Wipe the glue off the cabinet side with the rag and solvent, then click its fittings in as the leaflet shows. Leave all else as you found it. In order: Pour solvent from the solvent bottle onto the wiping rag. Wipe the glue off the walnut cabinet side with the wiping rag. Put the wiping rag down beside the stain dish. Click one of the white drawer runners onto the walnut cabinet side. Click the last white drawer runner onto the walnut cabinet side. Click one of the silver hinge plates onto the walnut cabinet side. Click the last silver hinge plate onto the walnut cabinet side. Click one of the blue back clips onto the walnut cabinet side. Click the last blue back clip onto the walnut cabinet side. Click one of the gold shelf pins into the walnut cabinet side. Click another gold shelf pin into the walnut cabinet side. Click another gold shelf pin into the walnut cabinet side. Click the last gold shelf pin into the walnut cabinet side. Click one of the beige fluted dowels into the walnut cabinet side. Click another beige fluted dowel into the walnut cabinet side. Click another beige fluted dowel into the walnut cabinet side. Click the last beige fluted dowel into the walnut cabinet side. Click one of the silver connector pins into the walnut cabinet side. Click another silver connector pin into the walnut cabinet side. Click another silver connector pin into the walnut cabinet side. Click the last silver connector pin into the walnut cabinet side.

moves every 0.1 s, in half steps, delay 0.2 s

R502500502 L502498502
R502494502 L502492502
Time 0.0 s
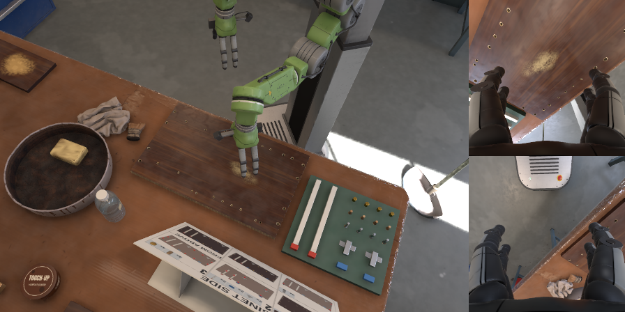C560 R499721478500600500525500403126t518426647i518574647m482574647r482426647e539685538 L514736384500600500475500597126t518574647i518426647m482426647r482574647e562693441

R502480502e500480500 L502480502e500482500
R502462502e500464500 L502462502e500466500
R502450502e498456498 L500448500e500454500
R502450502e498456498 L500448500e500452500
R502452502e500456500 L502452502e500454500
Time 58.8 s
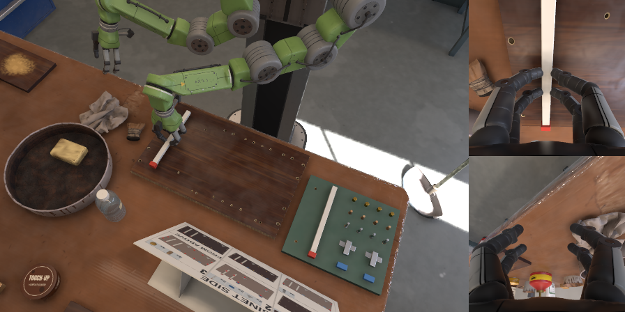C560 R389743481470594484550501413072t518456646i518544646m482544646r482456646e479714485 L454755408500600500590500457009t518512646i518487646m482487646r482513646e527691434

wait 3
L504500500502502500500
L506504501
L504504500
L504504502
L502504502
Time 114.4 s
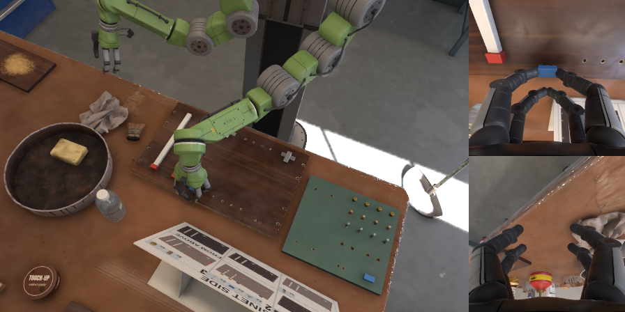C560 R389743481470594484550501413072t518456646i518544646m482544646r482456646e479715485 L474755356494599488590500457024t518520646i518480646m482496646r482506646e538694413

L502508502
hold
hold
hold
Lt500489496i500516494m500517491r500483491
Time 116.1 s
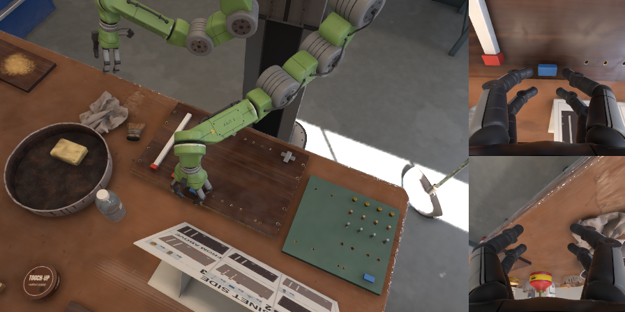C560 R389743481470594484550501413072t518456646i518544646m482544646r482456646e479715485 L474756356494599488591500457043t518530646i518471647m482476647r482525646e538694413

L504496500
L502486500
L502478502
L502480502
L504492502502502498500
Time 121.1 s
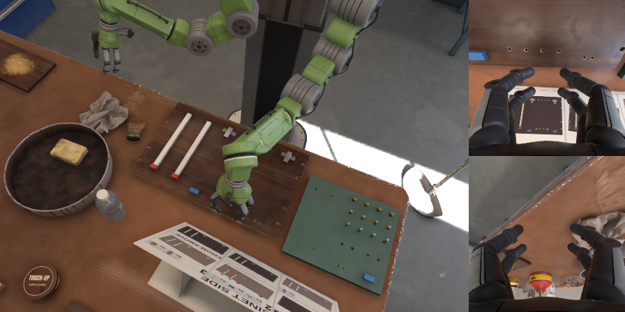C560 R389743481470594484550501413072t518456646i518544646m482544646r482456646e478715485 L508747339493599485591500458038t518527646i518473647m482473647r482527647e557700411

L608498449496500502500
L608498449
L608498449496498500500
L608498449496498500500
L608498451
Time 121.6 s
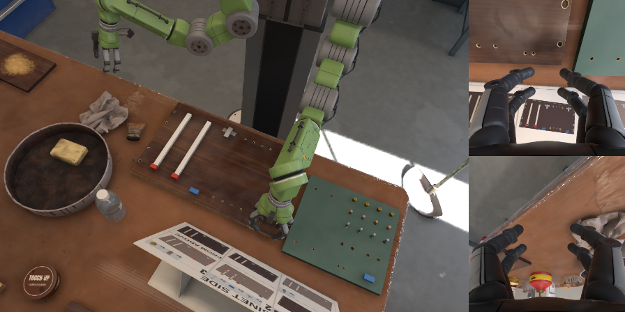C560 R389743481470594484550501413072t518456646i518544646m482544646r482456646e478715485 L532747327491598482590501457038t518527646i518473647m482473647r482527647e569702407

L608498451496500502500
L608498451496500502500
L608498449496498502500
L608496449494498499500
L608498449494498499500
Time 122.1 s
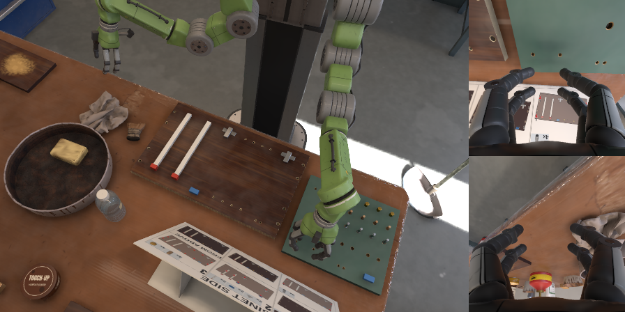C560 R389743481470594484550501413072t518456646i518544646m482544646r482456646e478715485 L562747312490597480591501458038t518527646i518473647m482473647r482527647e580701399

L606498451
L606496451496500502500
L597498456494500501500
L584502460
L559510472496498500500
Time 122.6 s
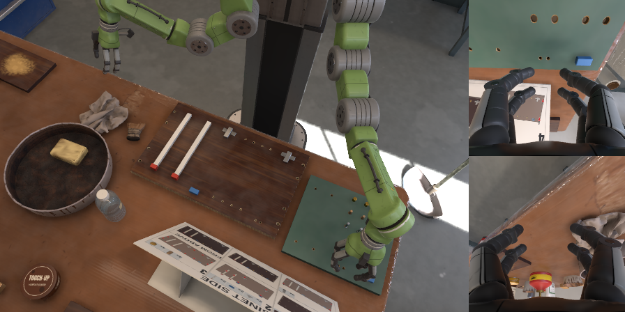C560 R389743481470594484550501413072t518456646i518544646m482544646r482456646e478715485 L587746299489597477591500459038t518527646i518473647m482473647r482527647e592694389

L536512482
L515510493
L504502500
hold
hold
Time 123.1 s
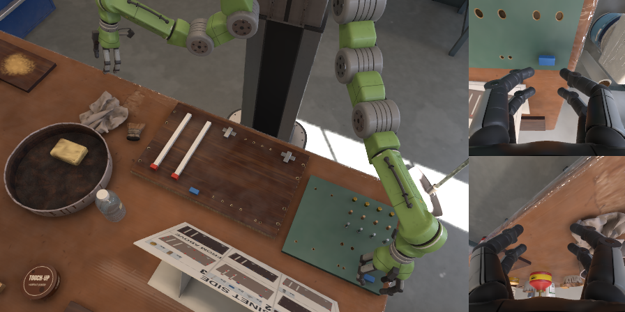C560 R389743481470594484550501413072t518456646i518544646m482544646r482456646e478715485 L604749291488596475591500459038t518527646i518473647m482473647r482527647e599688383

hold
hold
L496500502
hold
hold
hold
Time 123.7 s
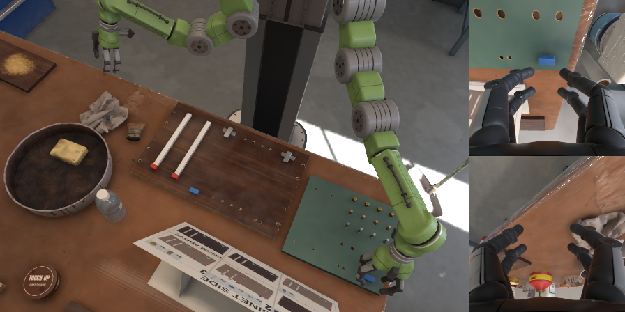C560 R389743481470594484550501413072t518456646i518544646m482544646r482456646e478715485 L603749291489596475591500459038t518527646i518473647m482473647r482527647e599689383

L500510502
L500522502
L500530502
L500528502
L500524502
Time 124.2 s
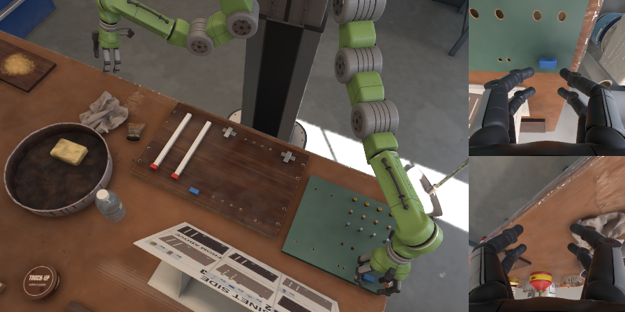C560 R389743481470594484550501413072t518456646i518544646m482544646r482456646e478715485 L603752291489596475591500459038t518527646i518473647m482473647r482527647e599689383

L500516504
L500506502
hold
hold
hold
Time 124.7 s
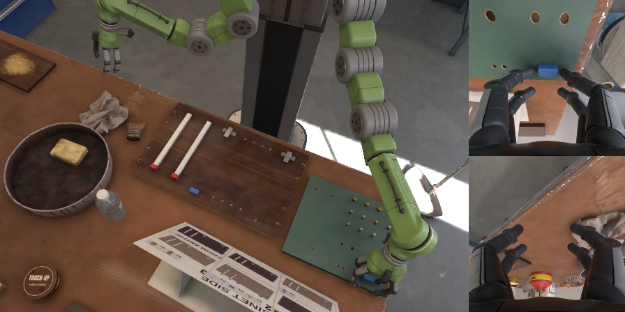C560 R389743481470594484550501413072t518456646i518544646m482544646r482456646e478715485 L603757291489596475591500459038t518527646i518473647m482473647r482527647e599691383

L502500502t500496500i500505500m500505500r500495500
hold
Lt500496500i500505500m500505500r500495500
Lt500496500i500505500m500505500r500495500
Lt500496500i500505500m500505500r500495500
Lt500499500i500502500m500505500r500495500
Lt500501500i500500499m500505500r500495500
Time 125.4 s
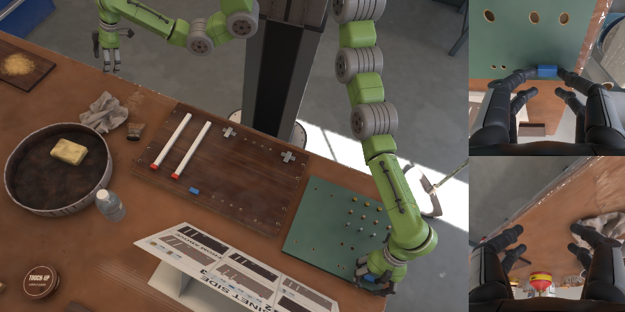C560 R389743481470594484550501413072t518456646i518544646m482544646r482456646e478715485 L603757291489596475591500459029t518522646i518478647m482478647r482521647e599690383

Lm500505500r500495500
Lm500505500r500495500
Lm500505500r500494500
Li500499500m500505500r500494500
Lm500505500r500494500
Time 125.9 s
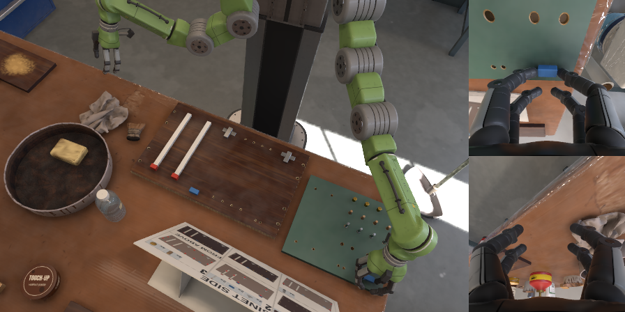C560 R389743481470594484550501413072t518456646i518544646m482544646r482456646e478715485 L603757291489596475591500459029t518523647i518478646m482485647r482515647e599690383

Lm500505500r500494500
Lm500505500r500495500
Lt500499500m500501499r500498499
Lt500490497i500513496m500512494r500487493
Lt500498500i500501500m500503499r500498499
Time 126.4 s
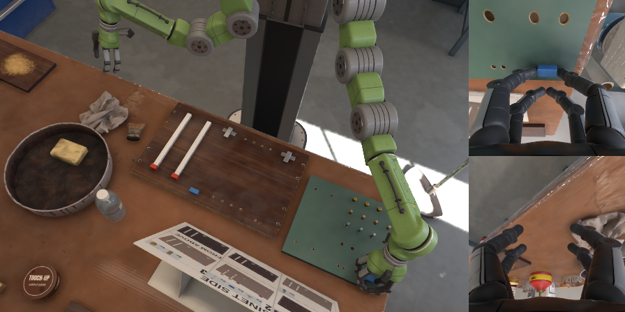C560 R389743481470594484550501413072t518456646i518544646m482544646r482456646e478715485 L603757291489596475591500459030t518523647i518477646m482492647r482506647e599690383

Lt500498500i500502500m500503499r500496499
Lt500490497i500514496m500515493r500485493
Lt500481493i500527489m500526485r500473484
Lt500478490i500532485m500531480r500469479
Lm500530481r500470480
L500486504t500478490i500531485m500531481r500469480
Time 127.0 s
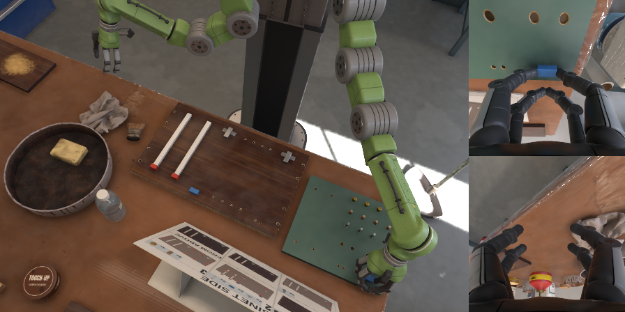C560 R389743481470594484550501413072t518456646i518544646m482544646r482456646e478715485 L603757290489596475591500459025t518520646i518479646m482494646r482504646e599690383

L500468504
L489446507
L472430515
L449436531
L423460544e462530536
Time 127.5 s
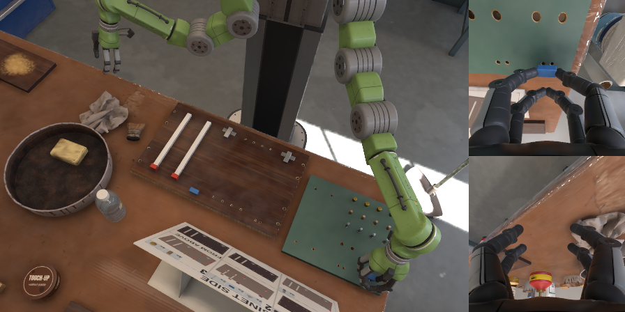C560 R389743481470594484550501413072t518456646i518544646m482544646r482456646e478715485 L603752291489596474591500459024t518519646i518479646m482494646r482504646e599690384

L404482553e456538540
L398494554502502500500e454538541
L398498554
L398502556
L398500556
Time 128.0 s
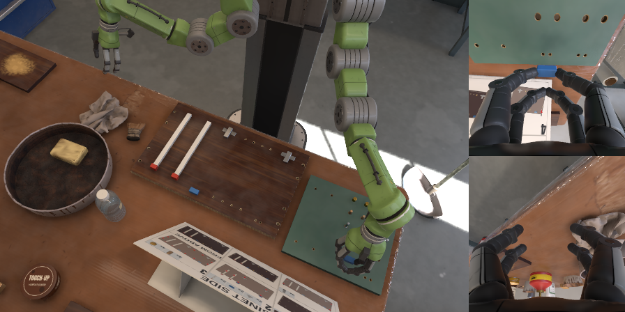C560 R389743481470594484550501413072t518456646i518544646m482544646r482456646e479715485 L583742301489596474591499459024t518519646i518479646m482494646r482504646e589697393

L400500556502502502500
L400500554
L398500554
L398500554
L400500554
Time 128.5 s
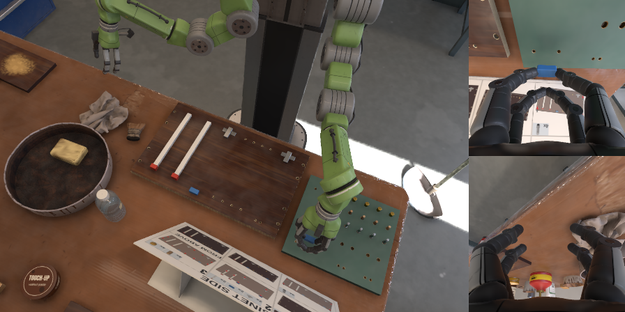C560 R389743481470594484550501413072t518456646i518544646m482544646r482456646e479715485 L557742315489596474591499458024t518519646i518479646m482494646r482504646e579703404

L402504552
L408510551
L425524541
L453542527500502500500
L476548516
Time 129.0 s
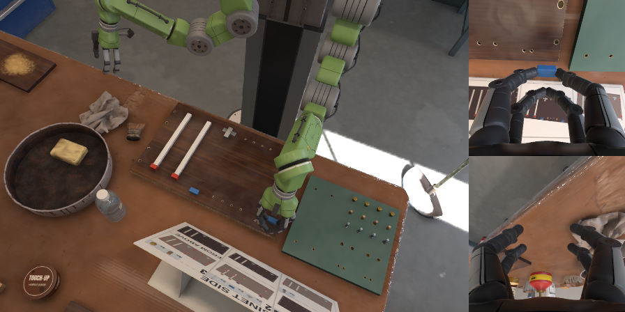C560 R389743481470594484550501413072t518456646i518544646m482544646r482456646e479715485 L532743329489596474591499458024t518519646i518479646m482494646r482504646e569705412

L493540507
L500526502
L502512500
hold
L502498502
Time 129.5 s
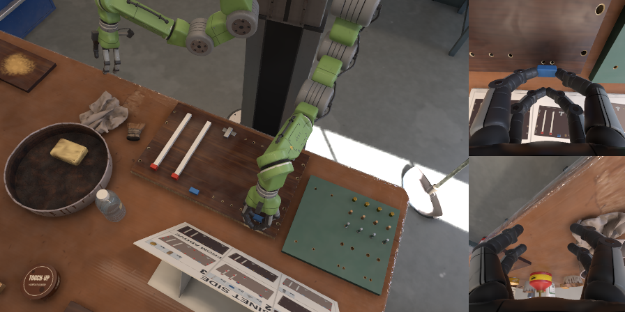C560 R389743481470594484550501413072t518456646i518544646m482544646r482456646e479715485 L525753333489596475590499457024t518519646i518479646m482494646r482504646e567709415

hold
L504500502
L504504500502498502500
L504508500
L502508500
L502506500
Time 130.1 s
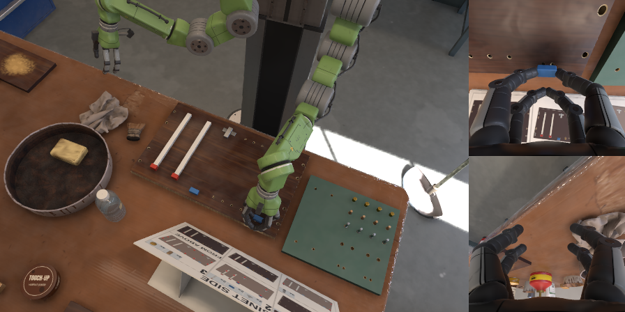C560 R389743481470594484550501413072t518456646i518544646m482544646r482456646e479715485 L525754333488596475591500458024t518519646i518479646m482494646r482504646e568709415

L502506500
L502506502
hold
L502506502
hold
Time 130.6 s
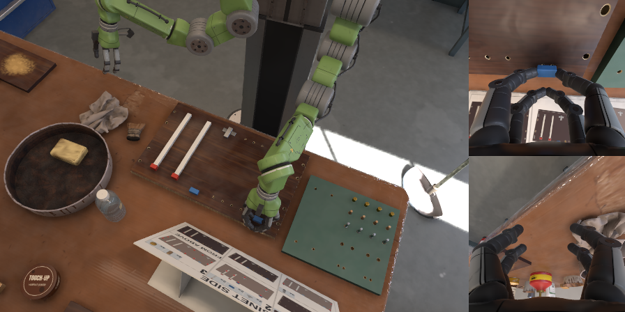C560 R389743481470594484550501413072t518456646i518544646m482544646r482456646e479715485 L525755333488596475591500458023t518519646i518479646m482494646r482504646e568710415

hold
hold
L502508502
L502506502
L504504500
hold
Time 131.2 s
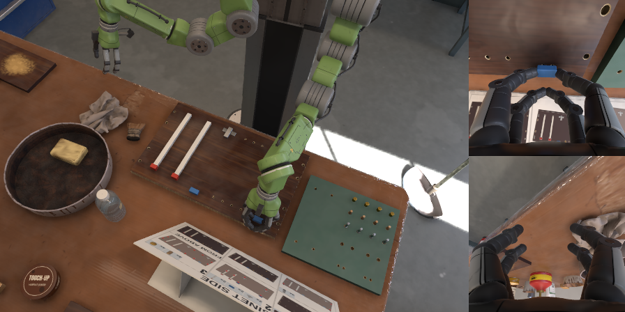C560 R389743481470594484550501413072t518456646i518544646m482544646r482456646e478715485 L525756333488596475591500458023t518519646i518479646m482494646r482504646e568710415

L502502502
L500496504
L500498504498500502500
L500502502496500502500
L500506500496500502500
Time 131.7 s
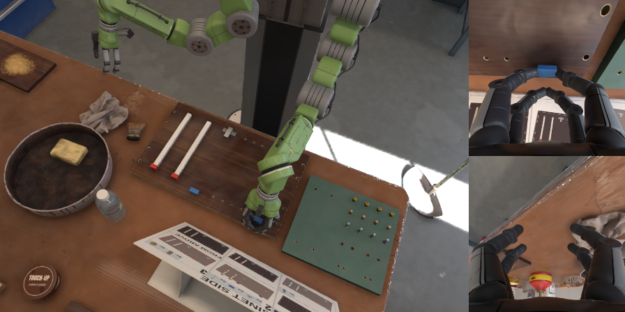C560 R389743481470594484550501413072t518456646i518544646m482544646r482456646e478715485 L525756333488596475591500458023t518519646i518480646m482494646r482504646e568710415

L500508500
L500508500496502500500
L500506498
L500508498
hold
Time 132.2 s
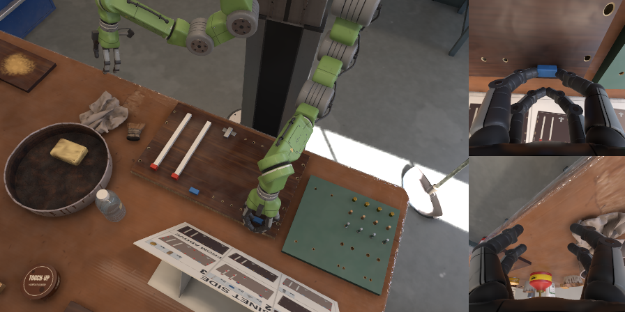C560 R389743481470594484550501413072t518456646i518544646m482544646r482456646e479715485 L525757332488596473591500458023t518519646i518480646m482494646r482504646e568711417

L502508498
L502508498502500500500
L502506500
L502506500502500498500
L502500500500500500500
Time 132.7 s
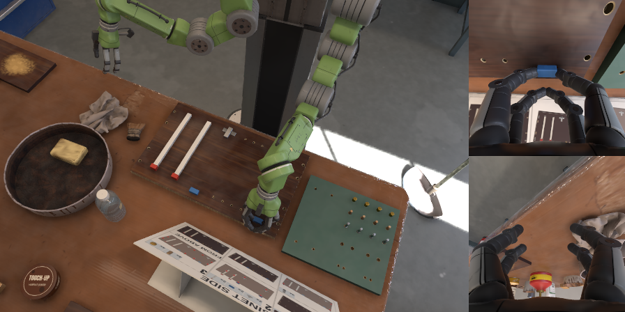C560 R389743481470594484550501413072t518456646i518544646m482544646r482456646e478715485 L525757332488595472590499457023t518519646i518480646m482494646r482504646e568711416

hold
hold
hold
hold
Lt500482492i500527488m500527484r500473483
L502498500t500492497i500512496m500512494r500488494
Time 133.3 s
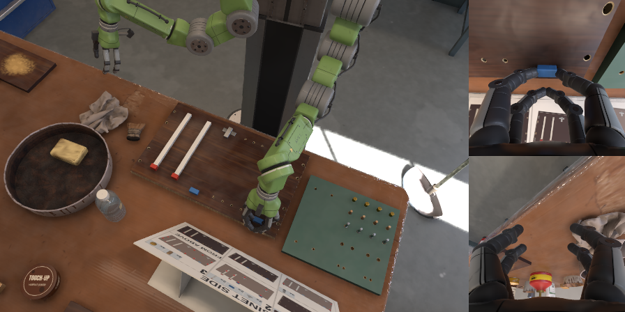C560 R389743481470594484550501413072t518456646i518544646m482544646r482456646e478715485 L525757332488596473590499457023t518519646i518480646m482494646r482504646e568711416

Lt500501500i500500501m500500501r500500501
Lt500501500i500499500m500499500r500501500
Lt500501500i500499500m500499500r500501500
Lt500502500i500498500m500498499r500502499
L502498500t500504500i500496500m500496499r500504499
Lt500509500i500490500m500486500r500514500
Lt500507500i500493500m500483500r500519500
Lt500503500i500497500
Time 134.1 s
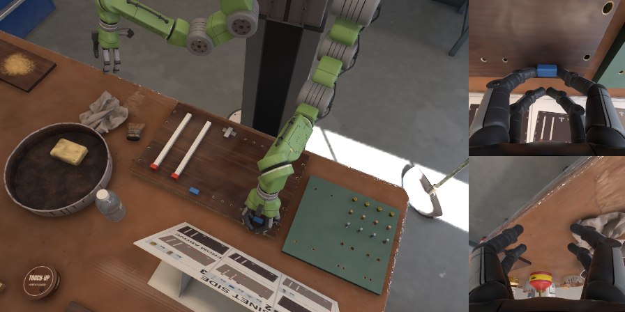C560 R389743481470594484550501413072t518456646i518544646m482544646r482456646e478715485 L525757332488596473590499457031t518523646i518476646m482491646r482507646e568711416

Lt500498500i500501500
L502498500t500497500i500503500
Li500504500
L502496502
L502484502
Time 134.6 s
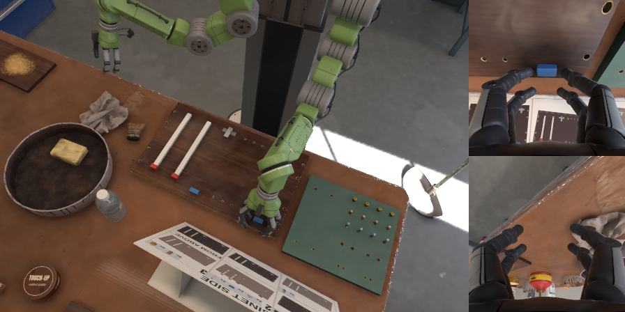C560 R389743481470594484550501413072t518456646i518544646m482544646r482456646e479715485 L525757332488596473590499457041t518528646i518471646m482474646r482526646e568711416

L502474502
L502478502
hold
hold
hold
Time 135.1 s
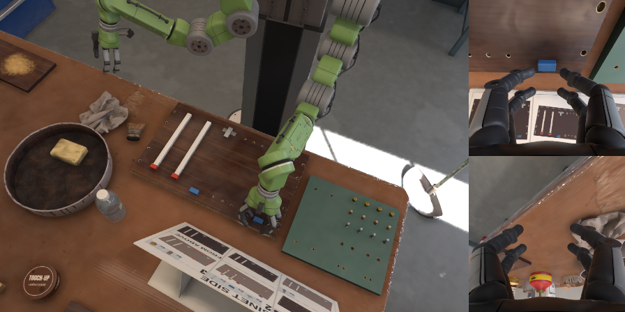C560 R389743481470594484550501413072t518456646i518544646m482544646r482456646e479715485 L525753332488595473590499457037t518527646i518474646m482474646r482526646e568710416

hold
hold
L504498500
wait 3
L502500502t500496500i500504500m500504500r500495500
hold
Lt500496500i500504500
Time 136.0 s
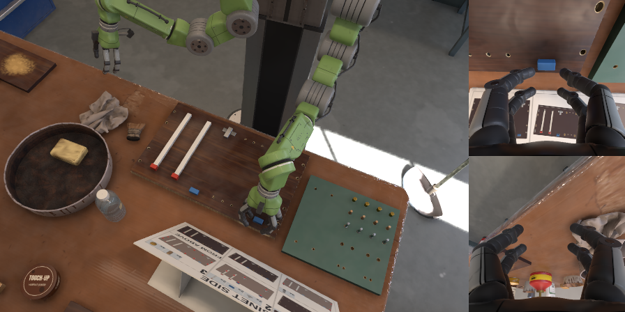C560 R389743481470594484550501413072t518456646i518544646m482544646r482456646e479715485 L525753332488596473590499457037t518527646i518474646m482474646r482526646e568709416

Lt500496500i500504500m500504500r500495500
Lt500496500i500504500m500504500r500495500
Lt500496500i500504500
Lt500496500i500504500m500504500r500495500
Lt500496500i500504500m500504500r500495500
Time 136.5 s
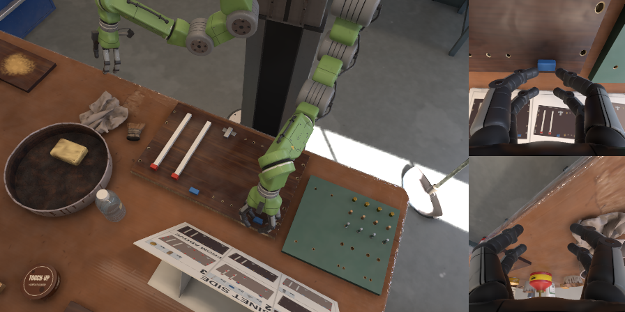C560 R389743481470594484550501413072t518456646i518544646m482544646r482456646e479715485 L525753332488596473590499457024t518520646i518480646m482480646r482519646e568710416

Lt500496500i500504500
Lt500496500i500504500m500504500r500495500
L502500502t500496500i500504500m500504500r500495500
Lt500496500i500504500r500495500
Lt500496500i500504500m500504500r500495500
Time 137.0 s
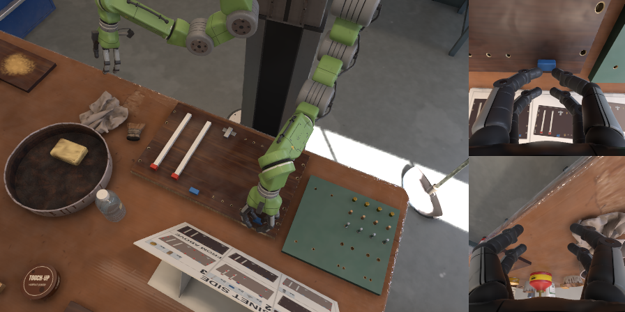C560 R389743481470594484550501413072t518456646i518544646m482544646r482456646e479715485 L525753332488596473590499457012t518514646i518486646m482485646r482512647e568710416

Lt500496500i500504500m500504500r500495500
Lt500496500i500504500r500495500
Lt500496500i500505500m500504500r500497500
Lt500496500i500505500m500504500
Lm500504500
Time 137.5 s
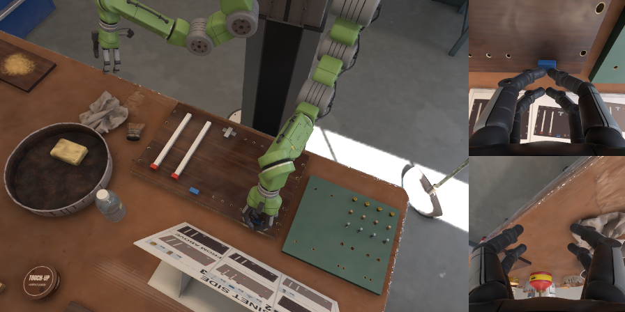C560 R389743481470594484550501413072t518456646i518544646m482544646r482456646e479715485 L525753333488596473590499457000t518507646i518491646m482490646r482505647e568710416

L502498502m500505500
Lt500497498i500506497m500505498r500494497
L502502504t500496498i500507497m500505497r500493497
L502506504m500505497
L502510504
L504516504t500494498i500509497m500508497r500491497
L504524504t500490496i500514494m500514494r500485493
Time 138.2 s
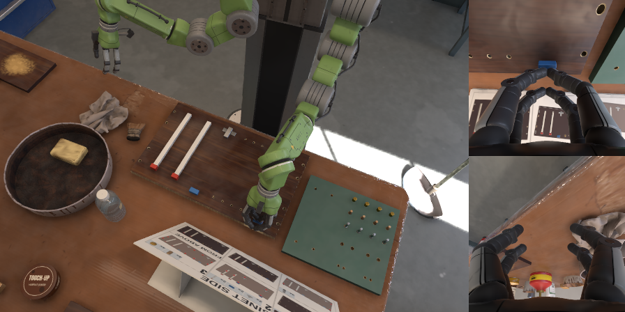C560 R389743481470594484550501413072t518456646i518544646m482544646r482456646e479715485 L525753333488595473590499457000t518506647i518494647m482492646r482505647e568710417

L505532507t500487494i500517491m500517492r500482491
L506534505r500483491
Li500517492
L504526504
L502516502
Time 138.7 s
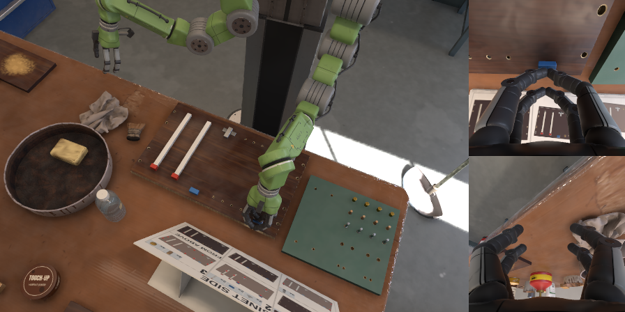C560 R389743482470594484550501413072t518456646i518544646m482544646r482456646e479715485 L525754333488595472590499457000t518505646i518494646m482493646r482504647e568710417

L502506502
L502494500
L502490500
hold
L502494502
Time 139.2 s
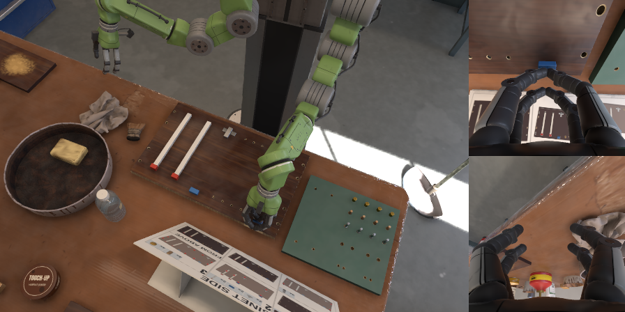C560 R389743481470594484550501413072t518456646i518544646m482544646r482456646e478715485 L525754333488596473590499457000t518505646i518495646m482493646r482504647e568710416

hold
hold
L506480501t500491495i500515492m500514493r500486492
L514464501500498500500t500500498i500504497m500504497r500497497
L540468504502490500500t500510500i500492500m500493500r500510500
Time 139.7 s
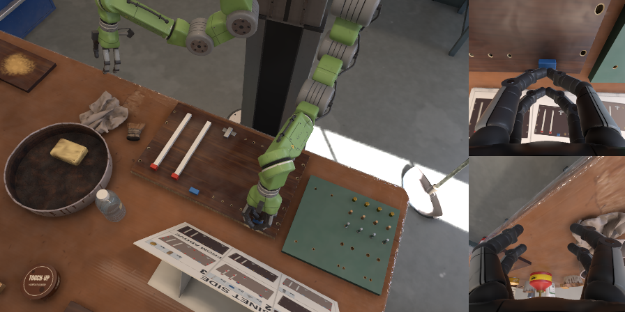C560 R389743481470594484550501413072t518456646i518544646m482544646r482456646e478715485 L525753333488596473590499457000t518505646i518494647m482493646r482504647e568709416

L568484507502480500500t500513500i500486500m500488500r500515500
L594494508504474500500t500511501i500487501m500489501
L608498509504470500500t500505501i500493501m500493501
L614500510504468500500r500503500
L616500510504468500500
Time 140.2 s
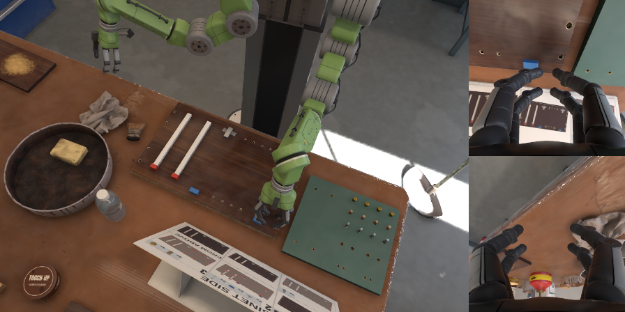C560 R389743481470594484550501413072t518456646i518544646m482544646r482456646e478715485 L537747334491596473595500468017t518517646i518484646m482484646r482516646e573709419

L616498508504468500500
L614498508504468500500
L614498508506468499500
L614498508506468499500
L614498508504468498500
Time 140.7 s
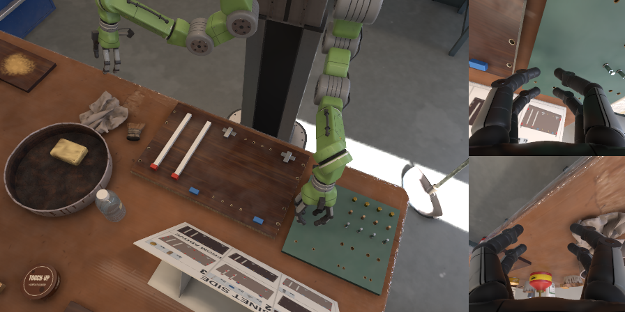C560 R389743481470594484550501413072t518456646i518544646m482544646r482456646e478715485 L567747335497597474600502496020t518518647i518482647m482481647r482518646e583710423

L614500510504468500500
L616500510504468500500e528500497
L614498510504468498500e529498493
L614498508504468498500e529496489
L614496508504468498500e532492485
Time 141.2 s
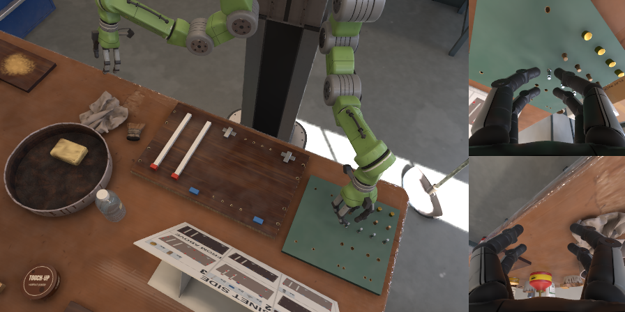C560 R389743481470594484550501413072t518456646i518544646m482544646r482456646e478715485 L596747337503598479597502524020t518518647i518482647m482481647r482518646e590709424

L610498509504468498500e534490485
L604498509502470498500e534490485
L582502506502474500500e527492487
L558504506502480500500e521496488
L538512504502488498500e513502495
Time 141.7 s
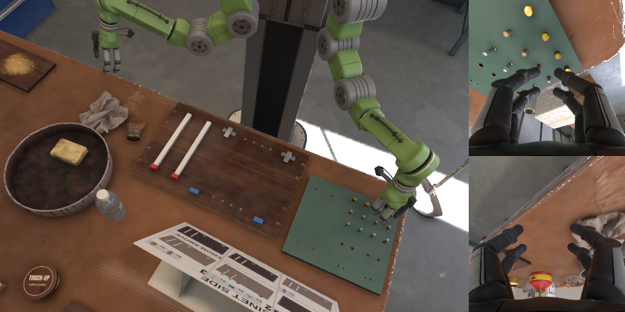C560 R389743481470594484550501413072t518456646i518544646m482544646r482456646e478715485 L625747339508598484587501550020t518518647i518482647m482481647r482518646e599707420

Re500500500 L526516503e508508497
L514512503
hold
hold
hold
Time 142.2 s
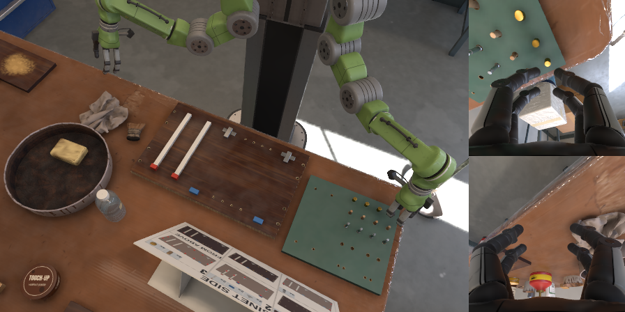C560 R389743481470594484550501413072t518456646i518544646m482544646r482456646e478715485 L635750339510599486581500558020t518518647i518482647m482481647r482518646e602707418

hold
hold
hold
L498500502
hold
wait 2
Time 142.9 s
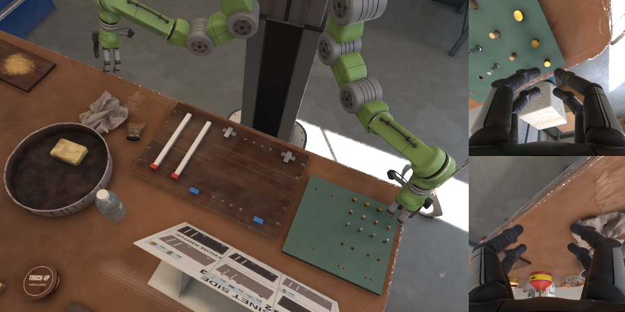C560 R389743481470594484550501413072t518456646i518544646m482544646r482456646e478715485 L635750339510598486581500558020t518518647i518482647m482481647r482518646e602707418

L502516502
L502532502
L500538502
L500528502
L500516502
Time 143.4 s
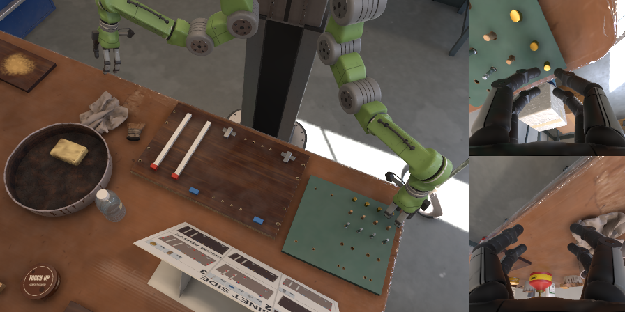C560 R389743481470594484550501413072t518456646i518544646m482544646r482456646e478715485 L635754339510599486581500558020t518518647i518482647m482481647r482518646e602708418

hold
hold
hold
Lt500494500i500506500m500505500r500496500
hold
Lt500494500i500506500m500505500r500496501
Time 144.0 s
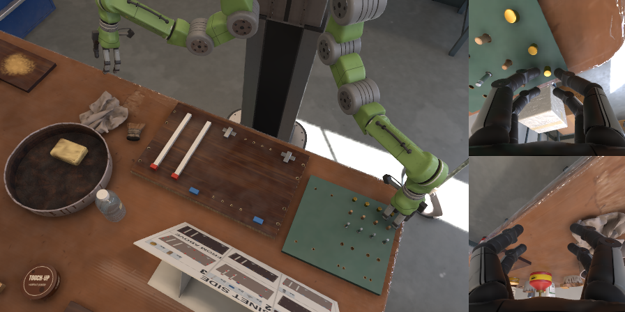C560 R389743481470594484550501413072t518456646i518544646m482544646r482456646e478715485 L635757339510598486581500558020t518518647i518482647m482481647r482518646e602710419

Lt500494500i500506500m500506500r500496501
Lt500499500i500501500m500505500r500495500
Li500501499m500506499r500494499
Lt500500499m500506500r500494500
Lm500505500r500494500
